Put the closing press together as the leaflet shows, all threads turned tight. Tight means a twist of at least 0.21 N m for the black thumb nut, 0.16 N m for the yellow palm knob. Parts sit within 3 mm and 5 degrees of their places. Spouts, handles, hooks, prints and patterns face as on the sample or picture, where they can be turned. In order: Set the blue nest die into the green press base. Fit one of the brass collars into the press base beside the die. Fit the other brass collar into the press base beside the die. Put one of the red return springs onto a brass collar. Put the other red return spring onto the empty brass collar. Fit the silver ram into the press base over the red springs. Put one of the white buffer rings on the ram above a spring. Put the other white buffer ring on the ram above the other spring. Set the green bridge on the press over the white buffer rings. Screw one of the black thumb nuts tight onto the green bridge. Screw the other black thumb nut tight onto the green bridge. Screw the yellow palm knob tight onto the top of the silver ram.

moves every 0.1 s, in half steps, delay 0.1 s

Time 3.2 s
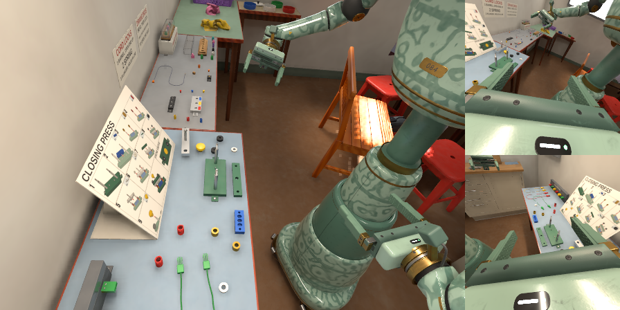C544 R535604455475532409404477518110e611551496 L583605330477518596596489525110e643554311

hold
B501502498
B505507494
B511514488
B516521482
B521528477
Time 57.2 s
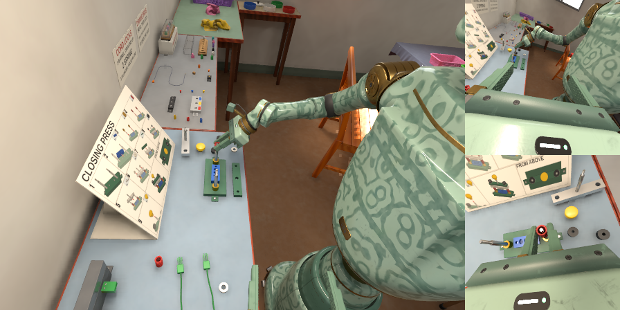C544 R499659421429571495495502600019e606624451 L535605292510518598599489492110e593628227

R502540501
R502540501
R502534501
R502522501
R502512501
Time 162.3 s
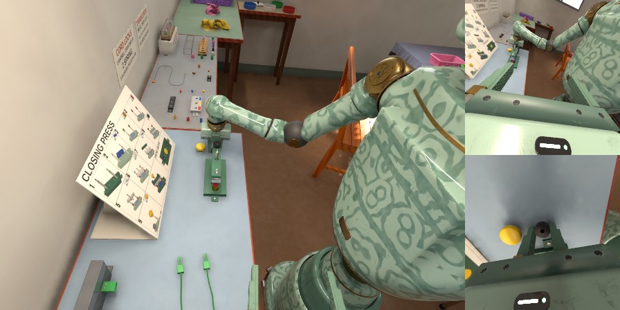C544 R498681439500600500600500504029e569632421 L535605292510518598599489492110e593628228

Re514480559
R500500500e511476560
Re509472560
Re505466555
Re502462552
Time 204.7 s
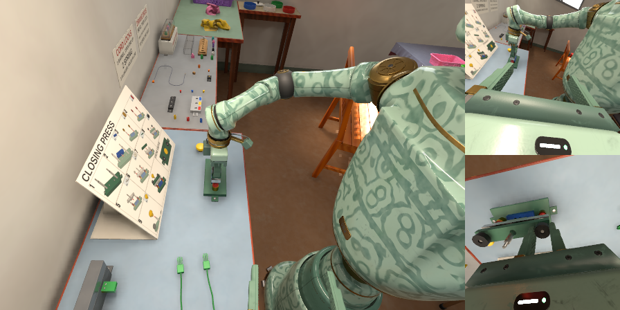C544 R502656390500600500510500400027e553601442 L535605292510518598599489492110e593628228

hold
hold
R500500500500500500500
R500500500500502500500
R500500500500504500500
hold
hold
R500500500500502500513
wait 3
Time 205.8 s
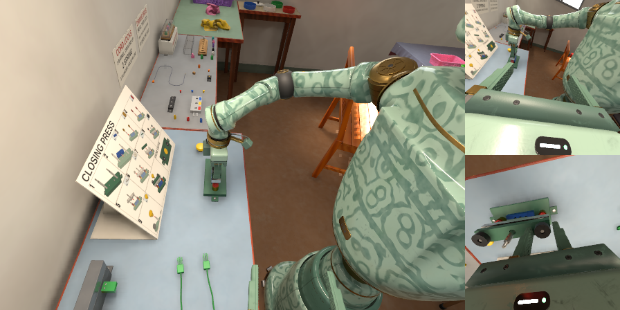C544 R502657390500600500509500400040e553601442 L535605292510518598599489492110e593628228

R503496499500502500500
R503488499
R502480501
R500472500
R499466502
R500468500500496500500
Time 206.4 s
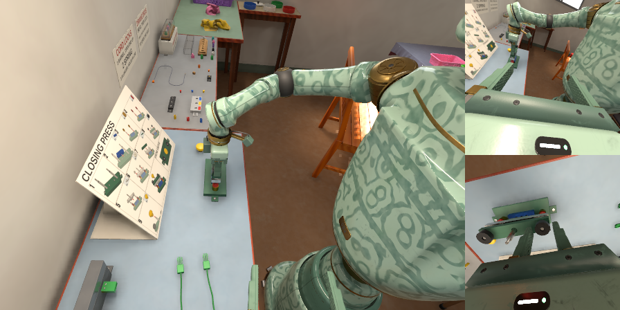C544 R502652390500600500508500400040e552598443 L535605292510518598599489492110e593628228

R501472503500490500500
R496470509500480500500
R491466521500472500516
R485470531500464500500
R481478537500462500500
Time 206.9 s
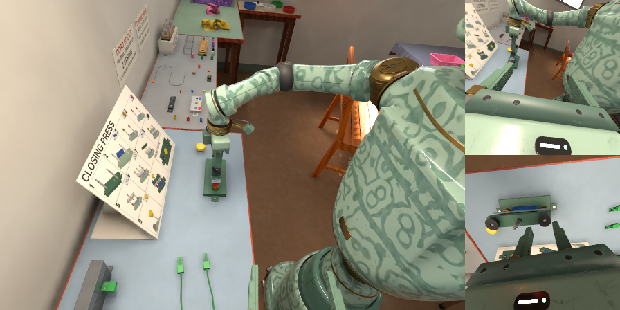C544 R501644393500600500524500403056e552594445 L535605292510518598599489492110e593628228

R480486542500460500500
R479488544500460500500
R479490544500460500500
R479492544500460500500
R481496545500460500500
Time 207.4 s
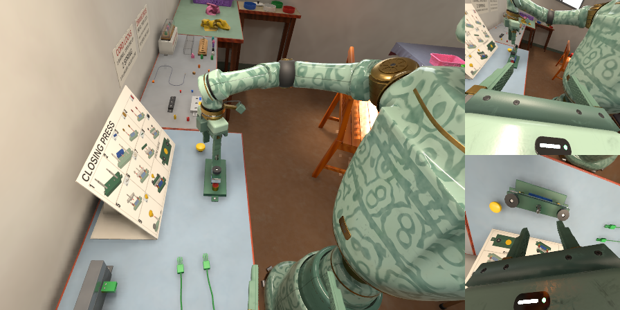C544 R495640404500600499557499418056e554593447 L535605292510518598599489492110e593628228

R481498545500460500500
R481500545502460501500
R482504543502460501500e506512499
R483510544499460502500
R485514542500460500500
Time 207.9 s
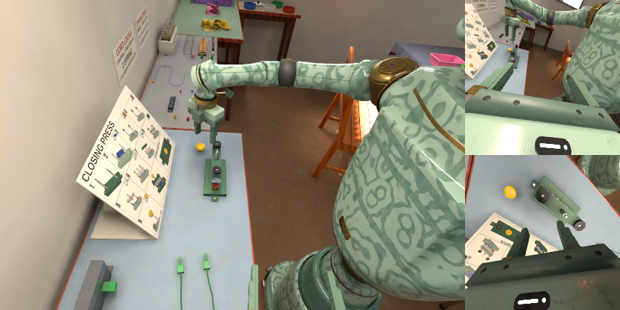C544 R490641415500600499583500444056e555595447 L535605292510518598599489492110e593628228

R487518542502460501500
R488522540502460501500
R491528540500460500500
R493530536499460502500
R497534531499460502500
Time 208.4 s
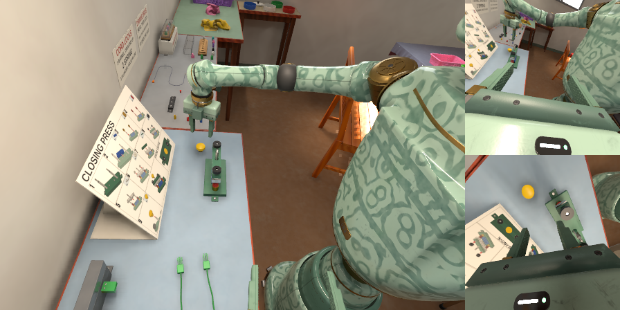C544 R486647426500600499597499477056e556598447 L535605292510518598599489492110e593628228

R499536531502460501500
R499538528502460501500
R499538528502460501500
R500540526500460500500
R502540527500460500500
